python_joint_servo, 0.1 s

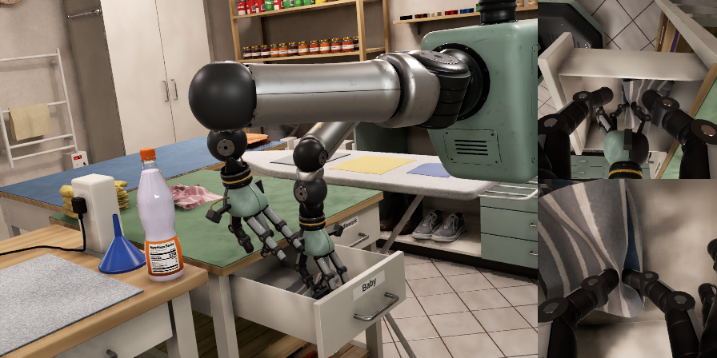R joints 88 -15 -119 78 -60 3 7, 430 142 771, 1 3 -100, -100 3 -1, 0, tips 0 -16 144, 23 77 145, 0 1 145, -23 78 145. L joints 111 71 -114 121 -75 10 -43, 425 326 932, -1 -18 -98, 100 -4 0, 26, tips 0 23 145, 23 -103 129, 0 -21 146, -23 -103 129. Torso joints 723. Base. Camera -382 1098 1347, 68 -70 -24, -73 -67 -10
right.servo_j([1.543, -0.259, -2.078, 1.366, -1.040, 0.056, 0.116])
right.gripper.move(0.000)
right.move_thumb(0.000, -0.016, 0.144)
right.move_index(0.023, 0.077, 0.145)
right.move_middle(0.000, 0.001, 0.145)
right.move_ring(-0.023, 0.078, 0.145)
left.servo_j([1.934, 1.244, -1.998, 2.112, -1.311, 0.175, -0.750])
left.gripper.move(0.026)
left.move_thumb(0.000, 0.023, 0.145)
left.move_index(0.023, -0.103, 0.129)
left.move_middle(0.000, -0.021, 0.146)
left.move_ring(-0.023, -0.103, 0.129)
torso.move(0.723)
base.move(0.000, 0.000, 0.000)

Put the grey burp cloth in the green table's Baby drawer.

right.servo_j([1.543, -0.260, -2.078, 1.365, -1.040, 0.058, 0.116])
right.move_thumb(0.000, -0.007, 0.141)
right.move_index(0.023, 0.080, 0.144)
right.move_middle(0.000, -0.012, 0.137)
right.move_ring(-0.023, 0.080, 0.144)
left.move_index(0.023, -0.102, 0.130)
left.move_middle(0.000, -0.021, 0.147)
left.move_ring(-0.023, -0.102, 0.129)
